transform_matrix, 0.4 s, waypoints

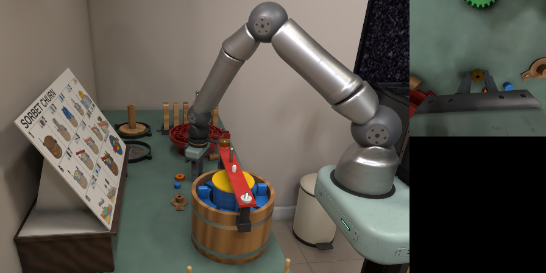R 455 -284 15, 0 0 -100, 50 87 0, 29. Base. Camera 596 734 632, -14 -90 -41, -99 14 3
matrix: -0.867 0.498 0.003 0.455 0.498 0.867 0.002 -0.284 -0.002 0.003 -1.000 0.015; gripper: 0.029
base: 0.000 0.000 0.000

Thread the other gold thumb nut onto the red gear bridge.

matrix: -0.982 0.188 0.005 0.456 0.188 0.982 0.001 -0.274 -0.005 0.002 -1.000 0.085; gripper: 0.000
base: 0.000 0.001 0.000
